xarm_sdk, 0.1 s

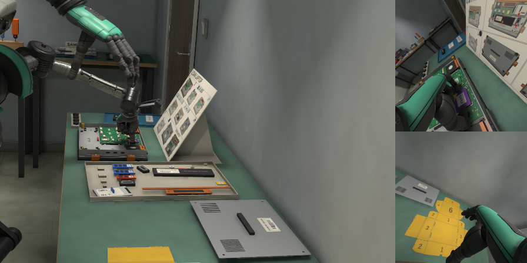R 438 -195 444, 0 0 -100, 100 0 0, 96, tips 15 -12 123, 21 106 124, 4 106 125, -13 107 122, -28 104 102. L 347 730 24, 4 2 -100, 26 -96 -1, 24, tips 16 -20 107, 16 -74 108, 7 -45 64, -10 -42 57, -22 -42 52. Base. Camera 681 -1266 658, -5 96 -27, 99 7 8
right.set_servo_cartesian([437.9, -195.4, 443.7, -180.0, 0.1, 90.0])
right.set_gripper_position(850)
right.move_thumb(15.0, -12.0, 123.1)
right.move_index(21.1, 105.6, 124.2)
right.move_middle(3.9, 106.3, 125.3)
right.move_ring(-12.5, 106.7, 121.6)
right.move_little(-28.2, 104.4, 102.2)
left.set_servo_cartesian([347.5, 729.6, 23.6, -179.3, -2.3, 15.2])
left.set_gripper_position(217)
left.move_thumb(16.4, -19.7, 106.5)
left.move_index(16.4, -73.7, 107.7)
left.move_middle(6.5, -44.8, 64.1)
left.move_ring(-10.0, -42.4, 57.1)
left.move_little(-21.9, -41.5, 51.8)
base.move(0.0, 0.0, 0.0)

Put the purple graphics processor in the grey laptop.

right.set_servo_cartesian([437.9, -195.5, 443.7, -180.0, 0.1, 90.0])
left.set_servo_cartesian([346.9, 729.7, 22.5, -179.3, -2.3, 15.2])
left.set_gripper_position(220)
left.move_thumb(16.4, -18.7, 106.6)
left.move_index(16.4, -74.7, 107.7)
left.move_ring(-10.1, -42.6, 57.1)
left.move_little(-21.5, -41.5, 51.7)
base.move(0.1, -0.1, 0.0)
